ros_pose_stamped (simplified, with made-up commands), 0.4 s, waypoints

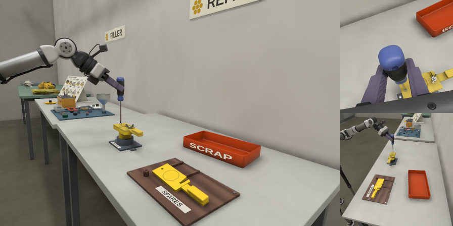R 712 204 226, 75 -30 -59, -37 -93 1, 30. Base. Camera 237 -450 285, 76 62 -19, 64 -77 4
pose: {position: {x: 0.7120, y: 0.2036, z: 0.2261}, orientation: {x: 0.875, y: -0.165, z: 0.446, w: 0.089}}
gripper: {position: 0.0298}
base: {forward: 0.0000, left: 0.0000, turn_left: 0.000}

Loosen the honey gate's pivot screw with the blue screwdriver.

pose: {position: {x: 0.7145, y: 0.2025, z: 0.2212}, orientation: {x: 0.893, y: -0.063, z: 0.444, w: 0.038}}
gripper: {position: 0.0000}
base: {forward: -0.0001, left: 0.0001, turn_left: 0.000}
